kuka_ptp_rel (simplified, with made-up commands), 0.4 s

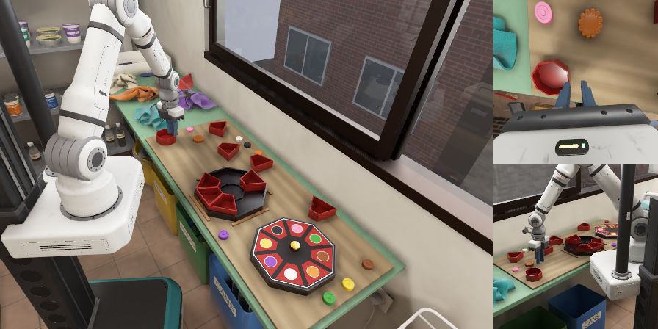R joints -67 33 114 0 33 24, 246 443 905, 0 0 -100, 69 -73 0, 20. Torso joints 538. Base. Camera 397 -691 1601, 12 79 -61, 99 -10 6

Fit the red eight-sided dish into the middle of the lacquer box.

PTP_REL {A1 -1.12, A2 1.58, A3 -1.74, A4 -0.67, A5 0.35, A6 0.51}
